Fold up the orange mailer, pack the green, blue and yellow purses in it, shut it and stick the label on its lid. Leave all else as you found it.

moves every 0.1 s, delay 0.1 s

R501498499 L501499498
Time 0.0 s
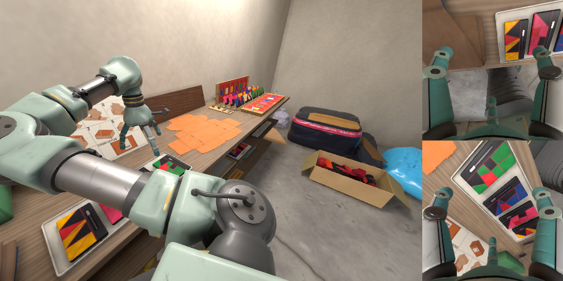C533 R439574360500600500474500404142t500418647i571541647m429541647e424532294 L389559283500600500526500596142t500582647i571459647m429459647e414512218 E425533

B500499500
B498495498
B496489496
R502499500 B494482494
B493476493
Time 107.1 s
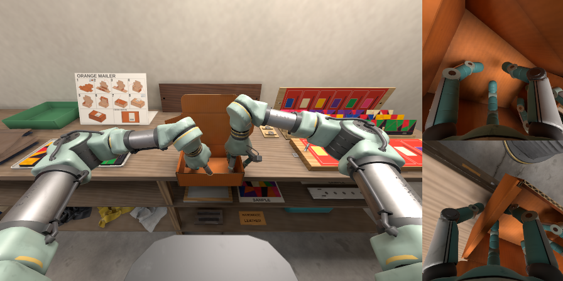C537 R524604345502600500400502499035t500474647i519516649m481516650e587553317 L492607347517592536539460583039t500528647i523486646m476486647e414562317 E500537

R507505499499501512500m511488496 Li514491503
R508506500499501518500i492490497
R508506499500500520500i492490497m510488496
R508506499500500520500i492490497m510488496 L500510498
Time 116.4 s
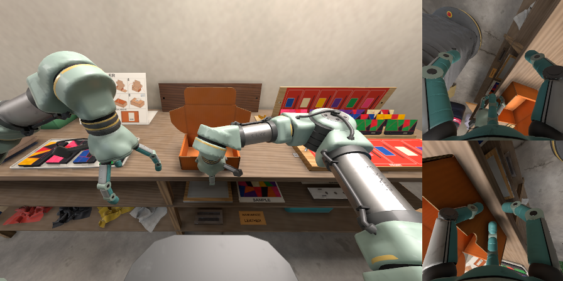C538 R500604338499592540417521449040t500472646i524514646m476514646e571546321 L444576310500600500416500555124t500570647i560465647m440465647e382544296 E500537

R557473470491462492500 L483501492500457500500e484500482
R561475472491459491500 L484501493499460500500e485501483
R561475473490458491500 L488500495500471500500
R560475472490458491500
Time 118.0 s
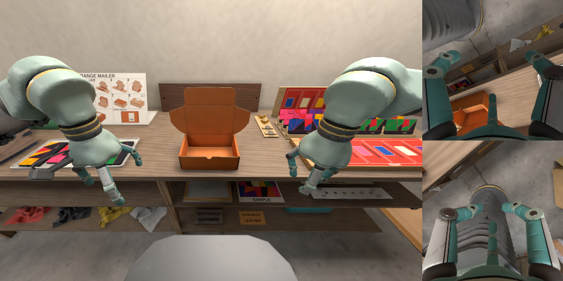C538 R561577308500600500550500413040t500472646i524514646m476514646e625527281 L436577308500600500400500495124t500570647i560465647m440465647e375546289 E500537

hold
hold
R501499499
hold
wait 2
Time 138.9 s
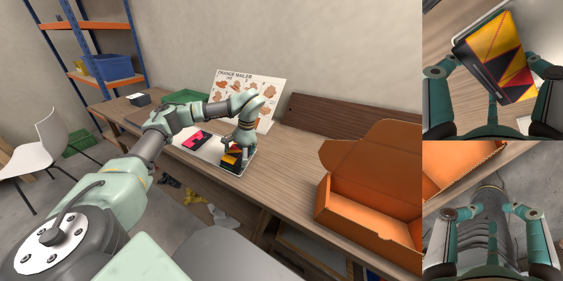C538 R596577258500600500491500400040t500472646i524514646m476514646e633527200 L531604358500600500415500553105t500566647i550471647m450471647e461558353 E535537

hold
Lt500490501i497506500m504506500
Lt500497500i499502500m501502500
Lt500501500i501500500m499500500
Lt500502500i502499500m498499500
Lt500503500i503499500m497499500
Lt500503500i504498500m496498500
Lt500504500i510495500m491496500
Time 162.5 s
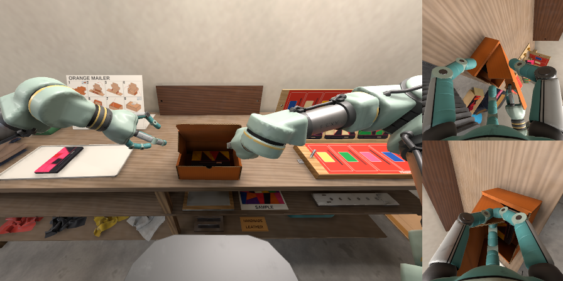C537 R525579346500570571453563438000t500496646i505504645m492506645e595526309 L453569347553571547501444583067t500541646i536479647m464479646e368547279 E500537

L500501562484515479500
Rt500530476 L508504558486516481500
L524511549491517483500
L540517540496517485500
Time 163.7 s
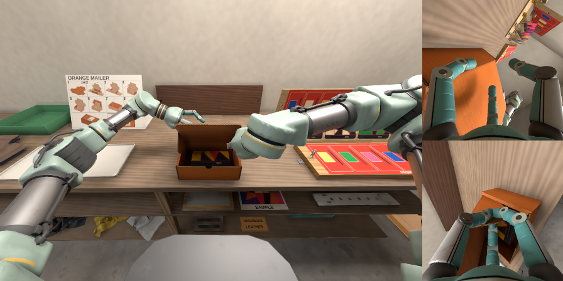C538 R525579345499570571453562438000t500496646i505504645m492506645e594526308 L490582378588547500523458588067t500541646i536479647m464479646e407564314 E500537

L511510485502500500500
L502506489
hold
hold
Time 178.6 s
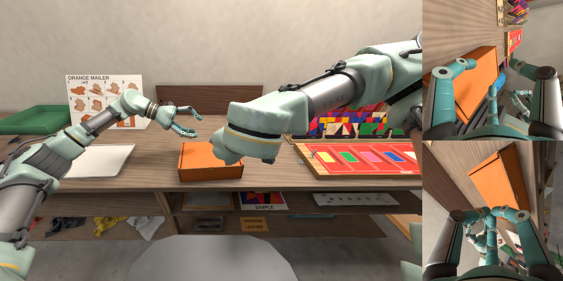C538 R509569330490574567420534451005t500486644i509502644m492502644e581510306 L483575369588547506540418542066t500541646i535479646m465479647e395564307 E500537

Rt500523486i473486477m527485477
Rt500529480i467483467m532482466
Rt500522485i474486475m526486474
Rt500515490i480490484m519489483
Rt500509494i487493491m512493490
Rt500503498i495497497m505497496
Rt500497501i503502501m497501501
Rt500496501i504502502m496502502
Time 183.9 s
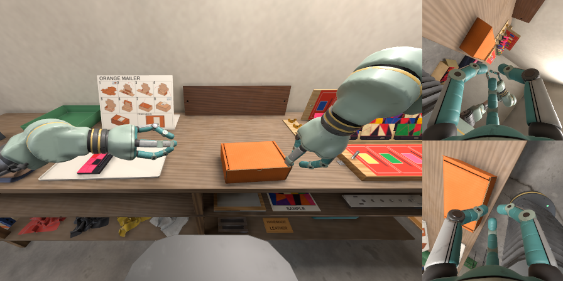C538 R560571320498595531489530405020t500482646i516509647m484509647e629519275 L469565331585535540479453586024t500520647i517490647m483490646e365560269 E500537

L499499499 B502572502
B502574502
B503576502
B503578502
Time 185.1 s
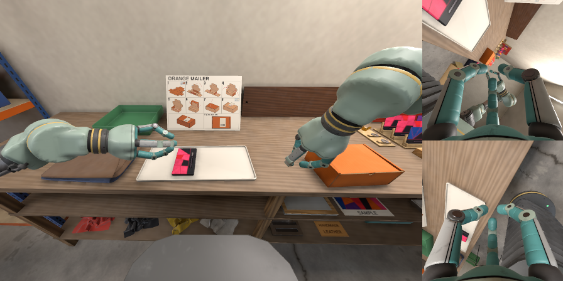C537 R560571320498595531489530405020t500482646i516509647m484509647e630519274 L469565332585534540479453586024t500520647i517490647m483490646e366560270 E500537

B502562502
B502558501
B502553501
B502548501
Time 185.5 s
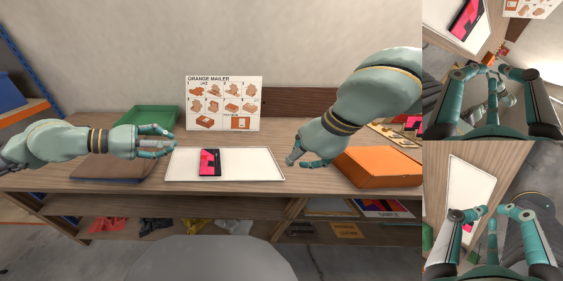C537 R560571320498595531489530405020t500482646i516509647m484509647e629519275 L469565332585534540479453586024t500520647i517490647m483490646e366560270 E500537

B501543502
B501537501
B501531501
B501525500
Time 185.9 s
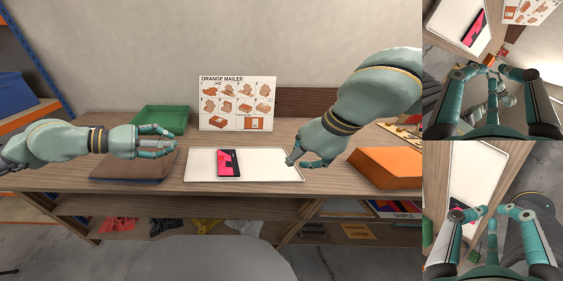C537 R560571320498595531489530405020t500482646i516509647m484509647e628519274 L469565332585534540479453586024t500520647i517490647m483490646e365560270 E500537

B500519500
B500512500
hold
hold
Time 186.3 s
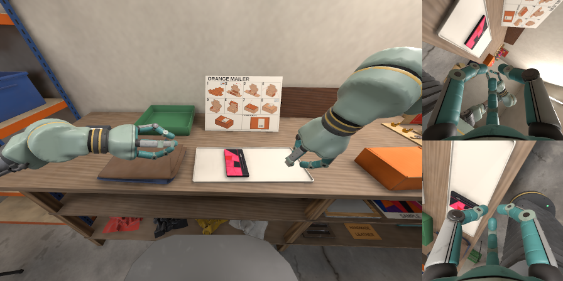C537 R561571320498595531489530405020t500482646i516509647m484509647e627519274 L469565332585534540479453586024t500520647i517490647m483490646e364560270 E500537

hold
E506500
E529500
E562500
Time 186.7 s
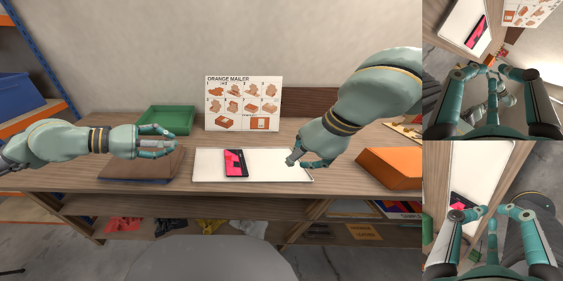C537 R561571320498595531488530405020t500482646i516509647m484509647e626519273 L470565332585535539480453586024t500520647i517490647m483490646e362560271 E501537

E596500
E618500
E623500
E609500
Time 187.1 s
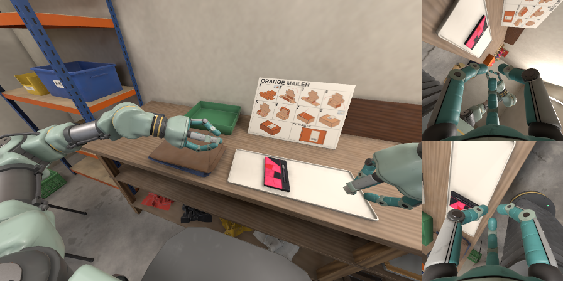C537 R590571291510595529455530416020t500482646i516509647m484509647e634519224 L510565335594534505513453587024t500520647i517490647m483490646e388560318 E522537

E578500
hold
hold
hold
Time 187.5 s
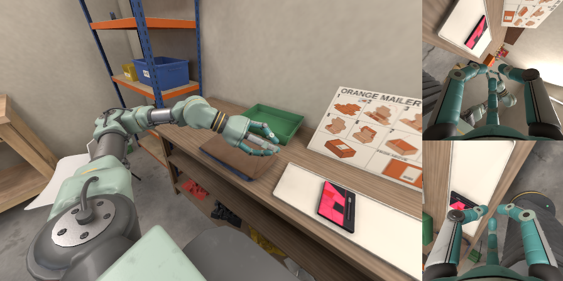C537 R606571259518595525430530435020t500482646i516509647m484509647e626519181 L544565326590534475540453579024t500520647i517490647m483490646e423560349 E541537

hold
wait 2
L497499501
L485502515500497500500
L471505531500495499500
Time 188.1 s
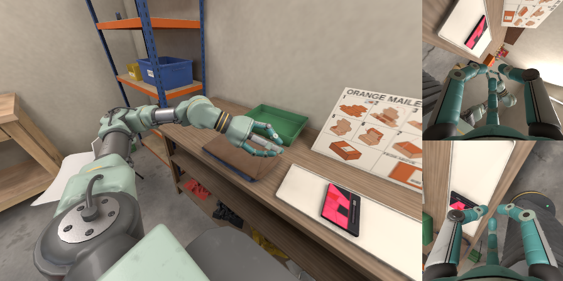C537 R606571257519595524430530436020t500482646i516509647m484509647e625519180 L545565326590534474541453578024t500520647i517490647m483490646e424560350 E541537

L460507543500493499500
L454508547500492499500
L454508549500492499500
L454508549500492499500
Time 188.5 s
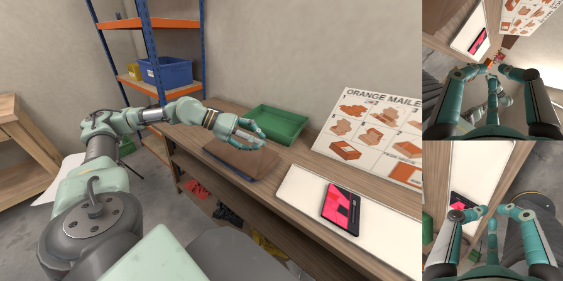C537 R606571257519595524430530436020t500482646i516509647m484509647e625519180 L535567338592534480535453581024t500520647i517490647m483490646e412560343 E541537

L455508549500492499500
L455508549500492499500
L455508549501492499500
L454508549501492499500
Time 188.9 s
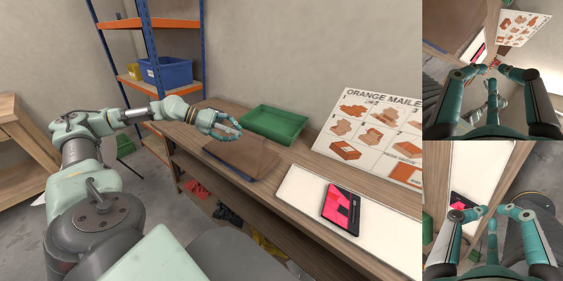C537 R606571257519595524430530436020t500482646i516509647m484509647e626519180 L520570354594533488527453584024t500520647i517490647m483490646e400556334 E541537

L454509549501492499500
L454508549500492499500
L455509549500492499500
L455508549500492499500
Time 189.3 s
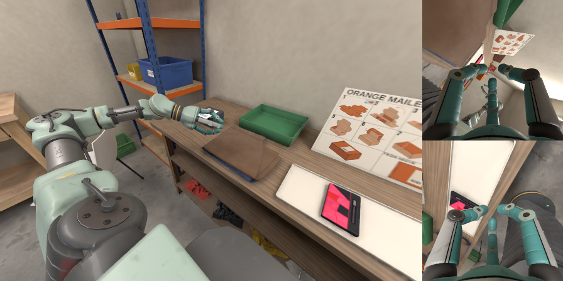C537 R606571257519595524430530436020t500482646i516509647m484509647e626519180 L505573371595531497519452586024t500520647i517490647m483490646e395553329 E541537

L455508548500492500500
L455508548500492500500
L455508548500492500500
L455508548500492499500
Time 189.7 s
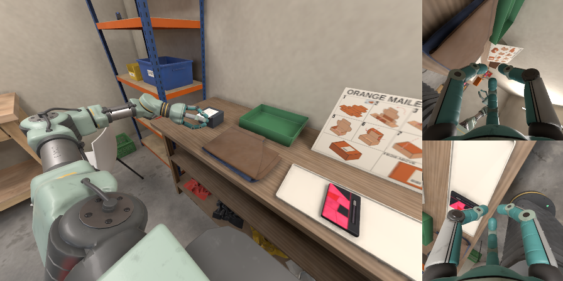C537 R606571257519595524430530436020t500482646i516509647m484509647e626519180 L490576388595531505511453587024t500520647i517490647m483490646e394552327 E541537

L455508549501491499500
L457509548501491499500
L463512548501492499500
L472516547500494499500
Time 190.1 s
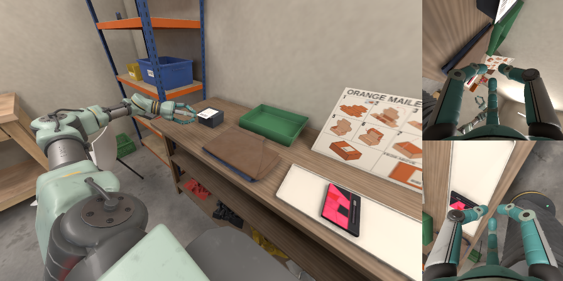C537 R606571257519595524430530436020t500482646i516509647m484509647e626519180 L476580405594530514502452588024t500520647i517490647m483490646e396555330 E541537

L490526547500496499500e540526532
L506532544500498498500
L512526531
L509514516
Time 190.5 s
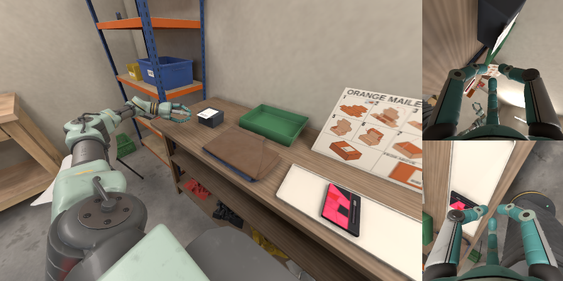C537 R606571257519595524430530436020t500482646i516509647m484509647e626519180 L470587420594528519497452588024t500520647i517490647m483490646e407562340 E541537

hold
hold
hold
hold
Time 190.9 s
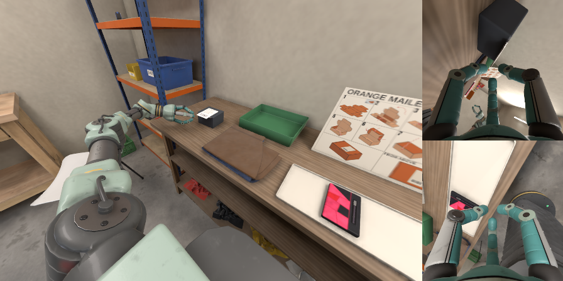C537 R606571257519595524430530436020t500482646i516509647m484509647e626519179 L472591425594527519496452588024t500520647i517490647m483490646e413565343 E541537

hold
L516500504
L529500508
L535500509
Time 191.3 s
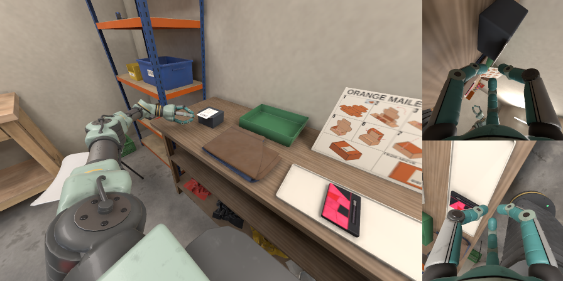C537 R606571257519595524430530436020t500482646i516509647m484509647e626519179 L472591425594527519496452588024t500520647i517490647m483490646e414566344 E541537

L530499506
L522499503
L518498502
L512498501
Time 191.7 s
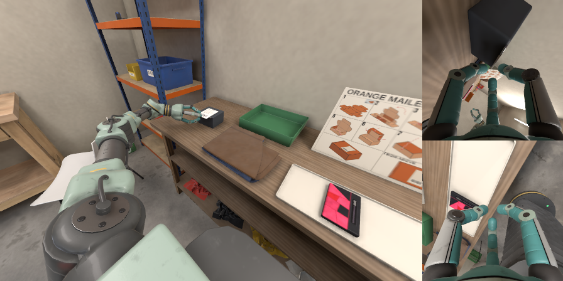C538 R606571257519595524429530436020t500482646i516509647m484509647e625519179 L482592428594527519496452588024t500520647i517490647m483490646e420567347 E541537

hold
L502498499
L501498498
hold
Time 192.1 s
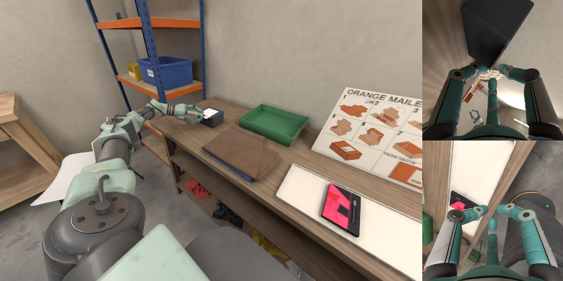C537 R606571257519595524430530436020t500482646i516509647m484509647e625519179 L486592429594527519496452588024t500520647i517490647m483490646e421567348 E541537

hold
Lt500495500i495503500m504502500
L500499498
L500500498t500495500m504502500
Lt500495500i495503500m504503500
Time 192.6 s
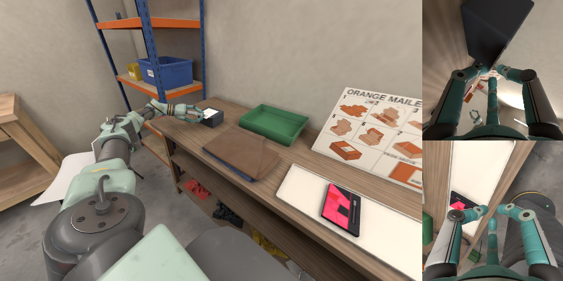C537 R606571257519595524430530436020t500482646i516509647m484509647e626519179 L486592429594527519496452588016t500516647i513492647m486492646e421567348 E541537

L500500498t500495500i495503500m504503500
Lt500495500i495503500m504503500
Lt500495500i495503500m504502500
L500499498t500495500i495503500m505502500
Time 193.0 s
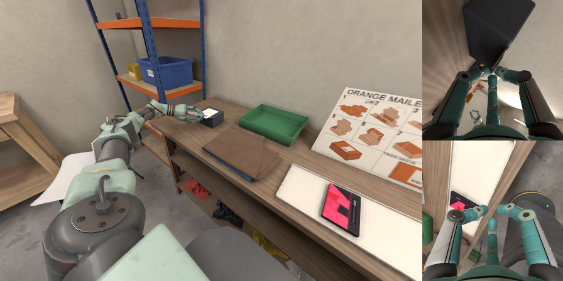C537 R606571257519595524430530436020t500482646i516509647m484509647e626519179 L486593429594527519496452588006t500511647i509495647m490494647e421568348 E541537

Lt500494499i497502499m505502500
L501498498t500494499i498501498m506503499
L501497499t500492496i488507493m509505495
L501496498t500480487i472516479m523513481
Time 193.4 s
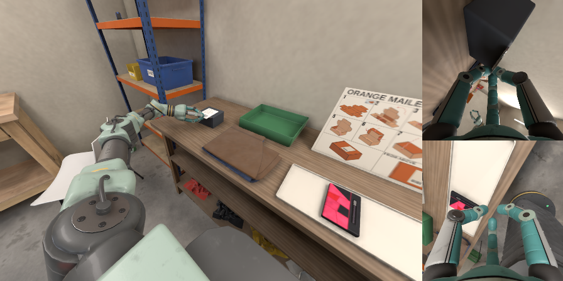C537 R606571257519595524430530436020t500482646i516509647m484509647e626519179 L485593429594527519496452588001t500508648i509495648m493496648e421568347 E541537

L501496498t500470477i461523463m534520465
L501495498t500468474i460524457m537520460
L500491498
L500485498i461523459m537519462
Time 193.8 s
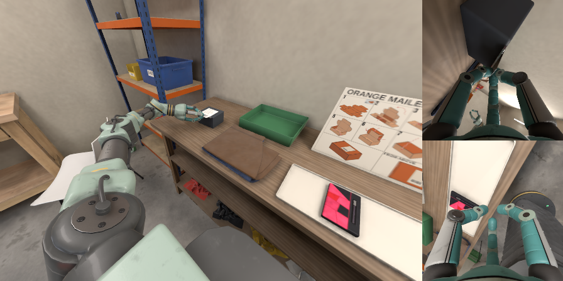C537 R606571257519595524429530436020t500482646i516509647m484509647e626519179 L486592429594527519496452588000t500506646i506496647m494499646e421568348 E541537

L498478496
L495472493i462523459
L491467488t500471478i464522463m535518466
L490464482t500476483i469520472m529515474
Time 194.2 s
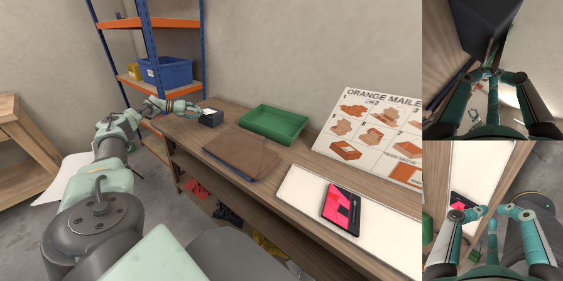C537 R606571257519595524430530436020t500482646i516509647m484509647e625519179 L485585428594527519496452588000t500505646i505496647m494498646e419565347 E541537

L492465469500502501500t500478485i471519474m528514476
L495467454500505501500
L499469442500508501500
L502471437500509501500t500476483i469520471m530515474
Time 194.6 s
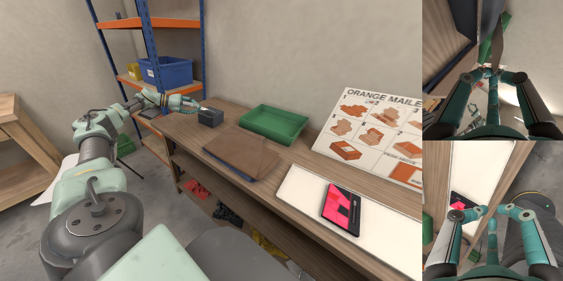C538 R606571257519595524430530436020t500482646i516509647m484509647e626519179 L483575418594528517499452588000t500506646i505496647m494498646e409560341 E541537

L510476437500509501500t500473480i466521466m533517469
L521483439500508501500t500470477i463523461m535519464
L532490442500508501500t500471477i464523462m535518465
L539494444500508501500t500476483i469520471m529515474
